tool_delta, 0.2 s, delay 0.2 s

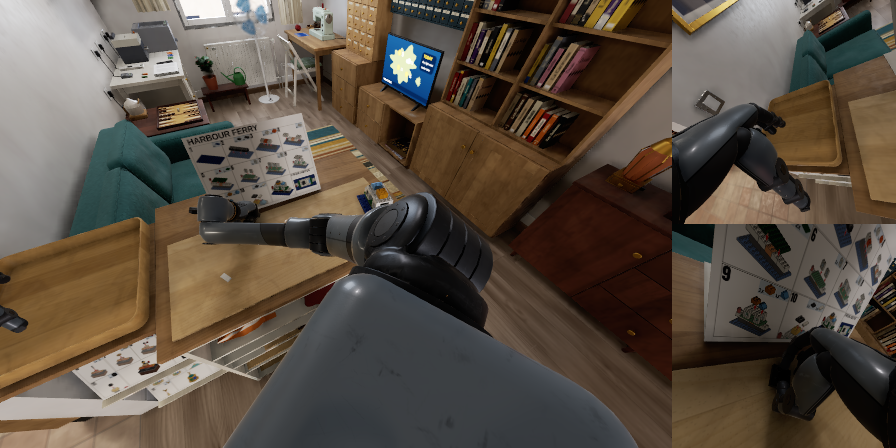R -327 644 529, -1 100 1, 29 -1 96, 8, tips 17 27 107, 25 61 109, 6 44 75, -13 40 67. L -519 346 125, 0 100 0, 85 0 -53, 96, tips 17 13 122, 29 -106 123, 6 -107 125, -18 -107 121. Base. Head -58 51. Camera 658, 0 78 63, 100 0 0

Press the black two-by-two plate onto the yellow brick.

R500499504500499500492t501504499i500497498m500500495r500500495 L500499500 B500500500
